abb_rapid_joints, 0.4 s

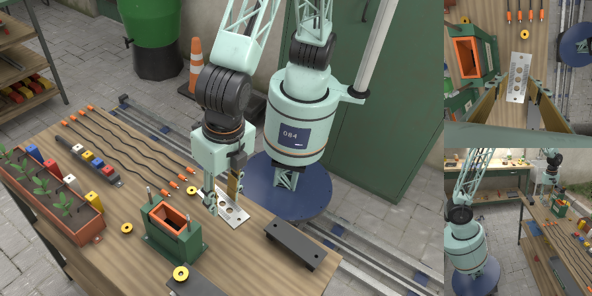R joints 10 27 108 0 45 -69, 724 -125 970, 1 0 -100, -85 52 -1, 55. Torso joints 23. Base. Camera 1239 35 1695, -67 -21 -71, -30 95 0
MoveAbsJ [10.3,27.3,107.6,0.0,44.7,-68.8], vmax, fine, tool0;
g_MoveTo 55.2;
Set_torso [22.6];
Set_base [0.0,0.0,0.0];

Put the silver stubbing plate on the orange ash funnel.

MoveAbsJ [12.2,24.8,97.3,0.1,57.6,-76.8], vmax, fine, tool0;
g_MoveTo 41.9;
